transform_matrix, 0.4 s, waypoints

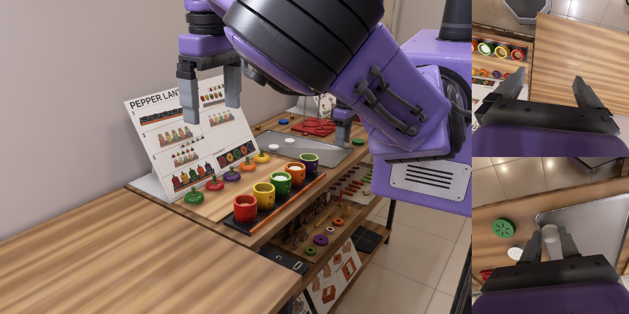R 348 -469 838, 0 0 -100, 14 99 0, 37. L 383 259 1153, 0 0 -100, 13 99 0, 94. Base. Camera 31 760 1341, 48 -77 -42, -86 -52 -2
right matrix: -0.991 0.136 0.001 0.348 0.136 0.991 0.004 -0.469 -0.001 0.005 -1.000 0.838; gripper: 0.037
left matrix: -0.991 0.131 -0.002 0.383 0.131 0.991 -0.003 0.259 0.001 -0.003 -1.000 1.153; gripper: 0.094
base: 0.000 0.000 0.000

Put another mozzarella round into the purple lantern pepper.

right matrix: -0.991 0.134 0.002 0.361 0.134 0.991 0.005 -0.415 -0.001 0.005 -1.000 0.898; gripper: 0.034
left matrix: -0.991 0.131 -0.001 0.382 0.131 0.991 -0.003 0.259 0.001 -0.003 -1.000 1.153
